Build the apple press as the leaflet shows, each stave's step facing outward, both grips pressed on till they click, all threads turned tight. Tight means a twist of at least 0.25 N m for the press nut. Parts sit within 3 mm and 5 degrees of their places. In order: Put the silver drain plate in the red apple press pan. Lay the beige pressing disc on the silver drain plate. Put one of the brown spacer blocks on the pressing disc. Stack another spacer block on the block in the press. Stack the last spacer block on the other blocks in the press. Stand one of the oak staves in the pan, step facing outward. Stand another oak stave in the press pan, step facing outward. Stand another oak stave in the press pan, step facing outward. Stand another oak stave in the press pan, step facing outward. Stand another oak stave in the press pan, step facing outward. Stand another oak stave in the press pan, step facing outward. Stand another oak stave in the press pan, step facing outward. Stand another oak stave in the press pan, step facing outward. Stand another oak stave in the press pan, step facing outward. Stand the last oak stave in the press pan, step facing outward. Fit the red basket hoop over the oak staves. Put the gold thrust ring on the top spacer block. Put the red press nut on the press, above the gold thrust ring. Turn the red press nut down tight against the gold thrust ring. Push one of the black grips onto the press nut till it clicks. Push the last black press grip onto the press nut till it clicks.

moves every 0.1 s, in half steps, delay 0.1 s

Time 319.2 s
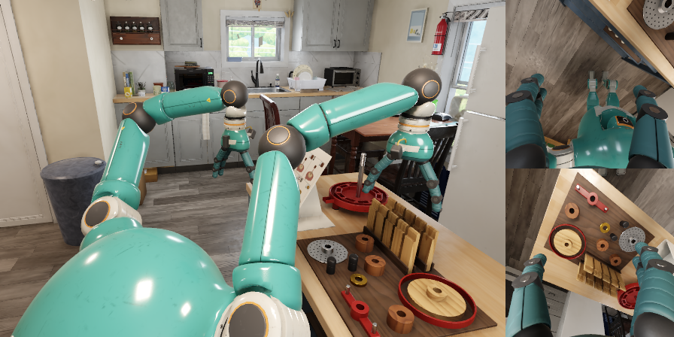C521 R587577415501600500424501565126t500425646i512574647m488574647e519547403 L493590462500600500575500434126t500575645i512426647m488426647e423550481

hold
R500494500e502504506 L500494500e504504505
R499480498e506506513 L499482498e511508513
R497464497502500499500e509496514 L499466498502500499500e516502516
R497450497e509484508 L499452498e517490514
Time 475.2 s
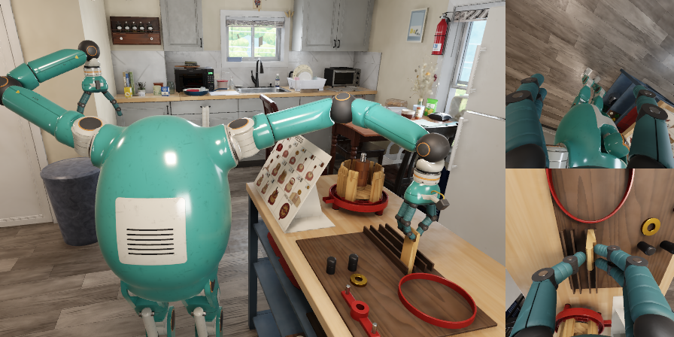C521 R614616440500600500403500477011t500487646i512513647m488514646e574546502 L356566563500600501576500565126t500575645i512426647m488426647e308537513

Rt500501499i500499499m500495500
Rt500506497i500495498m500497499
Rt500517491i500487494m500489495
Rt500527485i500480490m500482491
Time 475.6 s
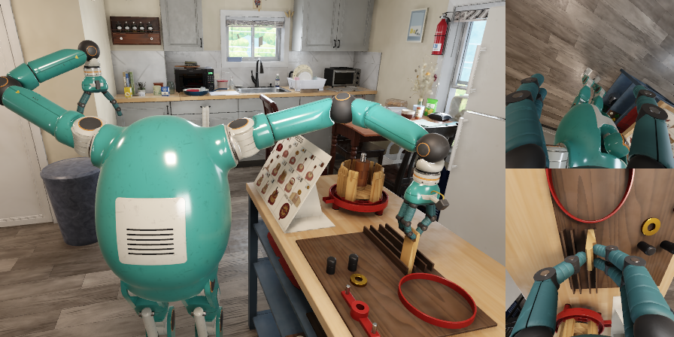C521 R614616441500600500403500477007t500488646i512512647m488512647e574546502 L356566563500600501576500565126t500575645i512426647m488426647e308537513

Rt500529483i500477489m500479490
R500496500m500479490
R500484500t500527484i500477489
R500470500
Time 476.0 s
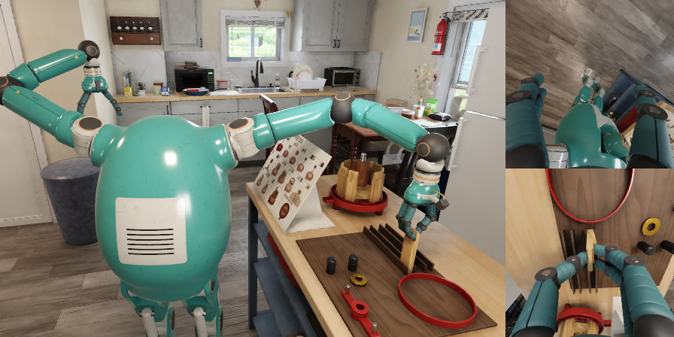C521 R614616441500600500403500477004t500491645i512511646m488511646e574546502 L356566563500600501576500565126t500575645i512426647m488426647e308537513

R501458502
R500454506500496500500
R497460524500488500500
R497472543500480500500
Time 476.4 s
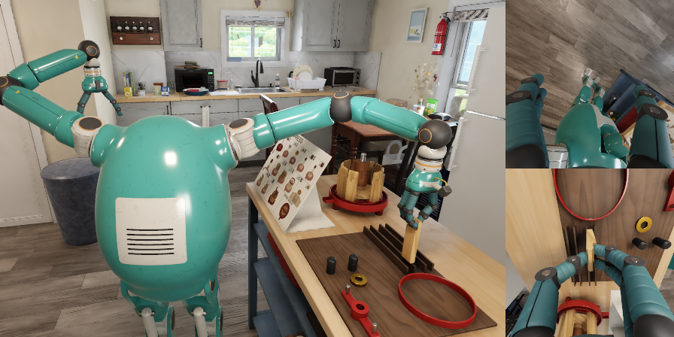C521 R614607442500600500403500475004t500491645i512511646m488512646e574545504 L356566563500600501576500565126t500575645i512426647m488426647e308537513

R495476569500470500500
R492480587500460500500
R491482597500454500500
R492482601501452502500
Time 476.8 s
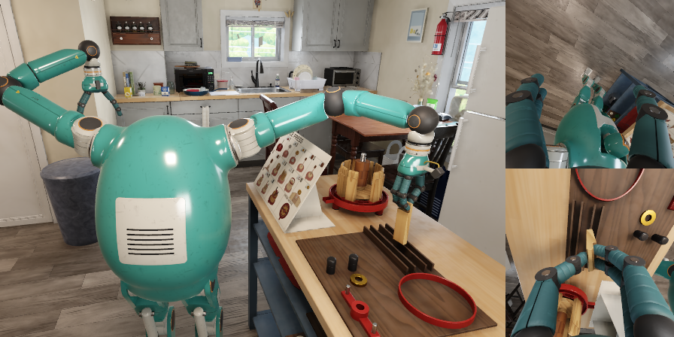C521 R612602458501600499413500452004t500491645i512511646m488511646e571543517 L356566563500600501576500565126t500575645i512426647m488426647e308537513

R492484601501452502500e466496578
R490484602500454500500
R490484602500454500500
R491482604501452502500
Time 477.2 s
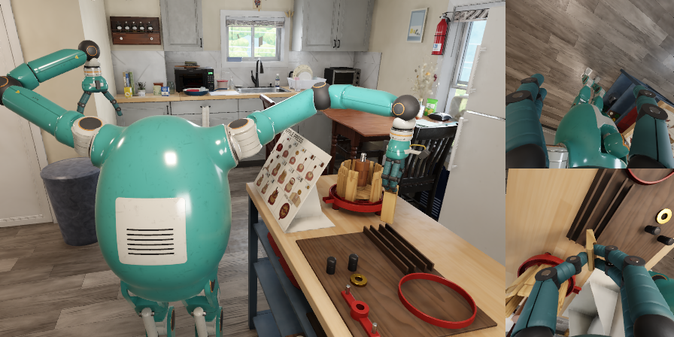C521 R610599480501600499435500424004t500491645i512511646m488511646e563542535 L356566563500600501576500565126t500575645i512426647m488426647e308537513

R492484601501452502500
R492484601501454502500
R492484601503454501500
R492488599502454499500
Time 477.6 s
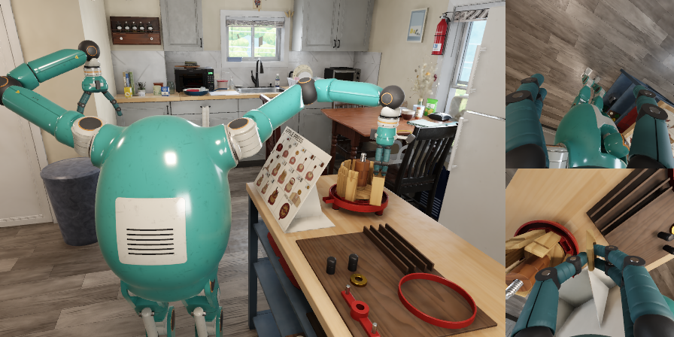C521 R608595502500600499466499406004t500491645i512511646m488511646e552539548 L356566563500600501576500565126t500575645i512426647m488426647e308537513

R491496585500460500500
R493504565500468500500
R498518539500482500500m500479489
R499526517500492500500e497518511
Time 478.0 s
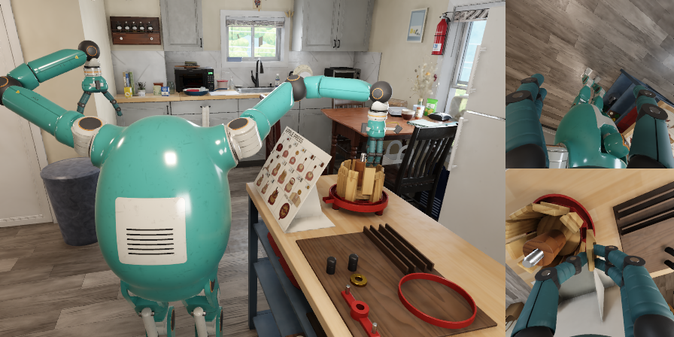C521 R607595519501600499493499400004t500491645i512511646m488511646e542538556 L356566563500600500576500565126t500575645i512426647m488426647e308537513

R501518504e502514506
R500506500
hold
hold
